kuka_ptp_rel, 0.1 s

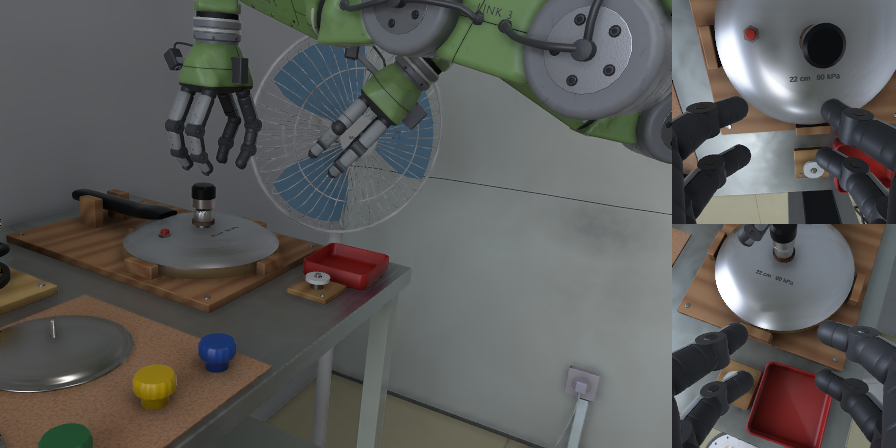R joints -29 -50 76 93 146 94 -110, 465 -15 163, 60 22 -77, 35 -94 0, 44, tips 18 -30 147, 18 29 147, -18 29 147, -18 -30 146. L joints -13 14 75 17 130 134 -134, 586 84 152, 0 0 -100, -13 -99 0, 46, tips 18 31 147, 18 -31 147, -18 -31 147, -18 31 147. Torso joints 755. Base. Camera 89 716 321, 42 -86 -30, -88 -46 8

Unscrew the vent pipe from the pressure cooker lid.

R: PTP_REL {A1 -0.08, A2 -0.13, A3 0.00, A4 0.15, A5 -0.06, A6 0.00, A7 0.06}
R: GRIP(44.3)
L: PTP_REL {A1 -0.02, A2 -0.20, A3 0.23, A4 0.05, A5 -0.06, A6 0.07, A7 -0.04}
L: GRIP(46.6)
SET_base({forward 11.4, left -6.4, turn_left -0.34})
